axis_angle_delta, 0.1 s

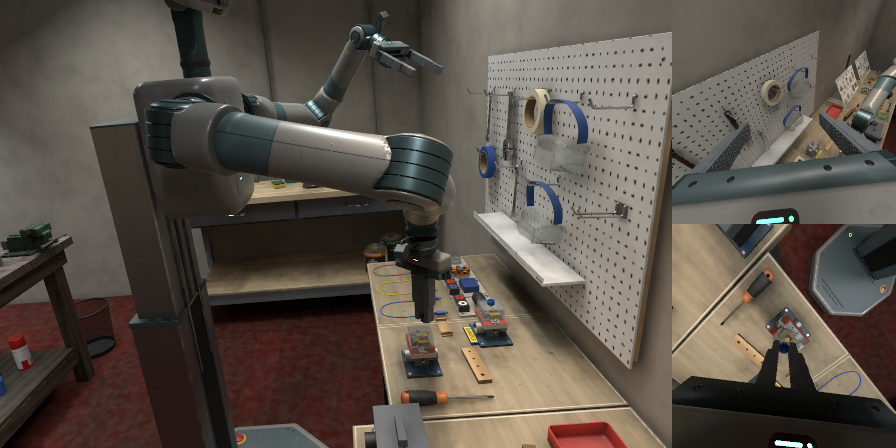R 528 -109 142, 0 0 -100, -64 77 -1, 17. L 624 314 693, 63 -63 -46, -71 -71 0, 128. Base. Camera 364 -1041 700, -3 95 -32, 100 0 -9

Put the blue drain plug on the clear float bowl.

right position: -1.1 0.6 -1.0; rotation: 0.06 0.08 0.99 5.0; gripper: 0.0
left position: 0.0 0.0 0.0; rotation: 0.86 -0.49 -0.10 0.1
base: 0.0 0.0 0.0
